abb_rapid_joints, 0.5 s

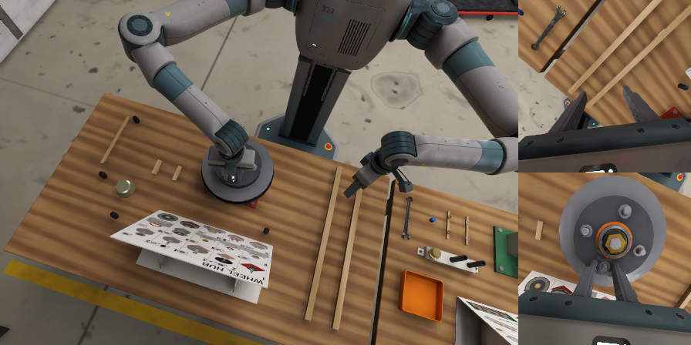R joints 94 39 -105 106 -90 77 55, 586 -197 137, -1 0 -100, -21 98 0, 33. L joints 87 45 -90 122 87 -90 131, 506 199 178, 0 0 -100, 80 -60 0, 80. Torso joints 802. Base. Camera 932 -59 1044, -39 -6 -92, -29 95 6
T_ROB_R: MoveAbsJ [94.0,39.1,-104.9,106.1,-90.4,77.5,54.6], vmax, fine, tool0;
T_ROB_R: g_MoveTo 33.3;
T_ROB_L: MoveAbsJ [87.3,45.1,-89.5,122.4,87.4,-89.8,130.6], vmax, fine, tool0;
T_ROB_L: g_MoveTo 79.7;
Set_torso [801.6];
Set_base [0.0,0.0,0.0];

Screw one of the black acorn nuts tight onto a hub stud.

T_ROB_R: MoveAbsJ [98.9,38.9,-103.4,106.1,-85.3,80.7,53.5], vmax, fine, tool0;
T_ROB_L: MoveAbsJ [87.4,45.1,-89.4,122.5,87.6,-89.9,130.7], vmax, fine, tool0;
Set_torso [800.1];
Set_base [0.1,-0.1,0.0];
